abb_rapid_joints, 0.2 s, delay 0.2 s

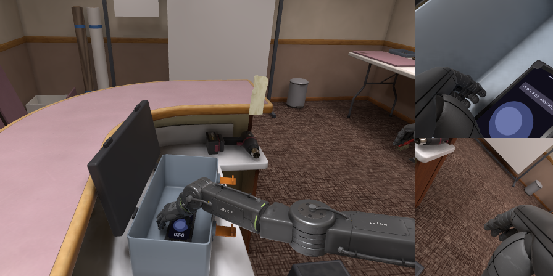R joints 140 11 -113 103 98 -67 88, 472 42 265, 0 0 -100, 100 0 0, 81, tips 13 -10 103, 18 89 104, 3 90 105, -11 90 102, -24 88 86. L joints 71 72 -75 28 85 -48 29, 457 779 39, 17 -13 -98, -39 -92 6, 70, tips 12 2 104, 18 -80 106, 3 -81 105, -10 -81 102, -23 -82 89. Torso joints 563. Camera -258 793 703, 88 -13 -45, -13 -99 3
T_ROB_R: MoveAbsJ [139.7,10.7,-113.5,103.2,98.1,-66.9,88.2], vmax, fine, tool0;
T_ROB_R: g_MoveTo 80.6;
T_ROB_R: Set_thumb [12.5,-10.3,103.3];
T_ROB_R: Set_index [17.8,89.0,104.3];
T_ROB_R: Set_middle [3.3,89.6,105.3];
T_ROB_R: Set_ring [-10.6,89.9,102.2];
T_ROB_R: Set_little [-23.7,87.8,85.8];
T_ROB_L: MoveAbsJ [71.4,71.6,-75.3,28.1,85.0,-48.2,29.1], vmax, fine, tool0;
T_ROB_L: g_MoveTo 70.0;
T_ROB_L: Set_thumb [12.1,2.2,104.5];
T_ROB_L: Set_index [17.7,-80.4,105.5];
T_ROB_L: Set_middle [3.4,-80.5,105.3];
T_ROB_L: Set_ring [-10.5,-80.6,102.2];
T_ROB_L: Set_little [-23.0,-81.6,89.1];
Set_torso [562.8];

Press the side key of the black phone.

T_ROB_R: MoveAbsJ [140.0,10.9,-113.2,102.7,98.7,-67.3,87.5], vmax, fine, tool0;
T_ROB_L: MoveAbsJ [71.8,72.0,-74.3,28.6,83.8,-49.1,29.4], vmax, fine, tool0;
T_ROB_L: g_MoveTo 70.1;
T_ROB_L: Set_thumb [12.1,2.1,104.5];
T_ROB_L: Set_index [17.6,-80.5,105.5];
T_ROB_L: Set_middle [3.4,-80.7,105.3];
T_ROB_L: Set_ring [-10.4,-80.6,102.2];
T_ROB_L: Set_little [-22.9,-81.8,89.0];
Set_torso [550.4];
